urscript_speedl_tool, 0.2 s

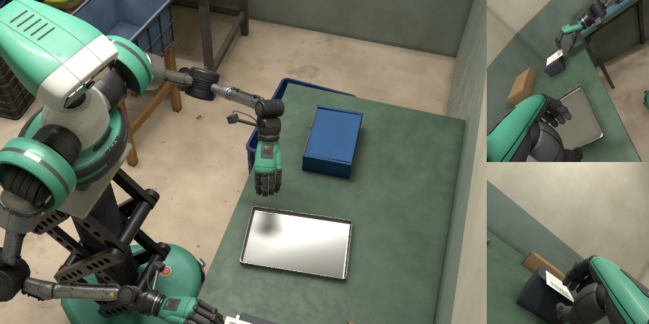R -113 1474 701, 72 64 -26, 61 -77 -20, 30, tips 15 24 124, 21 69 125, 4 69 125, -12 70 122, -28 72 109. L 17 1425 1112, 0 100 0, 8 0 100, 49, tips 15 -15 124, 21 -79 126, 4 -79 125, -12 -80 121, -27 -82 109. Base. Camera 2409, -2 77 64, 100 3 0

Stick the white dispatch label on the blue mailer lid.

speedl(in_tool([0.002, 0.046, 0.078, 0.00, 0.00, 0.00]), a=5) # right
rq_move(176) # right
set_thumb([0.000, 0.000, 0.000]) # right
set_index([0.000, 0.000, 0.000]) # right
set_middle([0.000, 0.000, 0.000]) # right
set_ring([0.000, 0.000, 0.000]) # right
set_little([0.000, 0.000, 0.000]) # right
speedl(in_tool([0.000, 0.000, 0.000, 0.00, 0.00, 0.00]), a=5) # left
rq_move(124) # left
set_thumb([0.000, 0.000, 0.000]) # left
set_index([0.000, 0.000, 0.000]) # left
set_middle([0.000, 0.000, 0.000]) # left
set_ring([0.000, 0.000, 0.000]) # left
set_little([0.000, 0.000, 0.000]) # left
set_base([0.000, 0.000, 0.00])
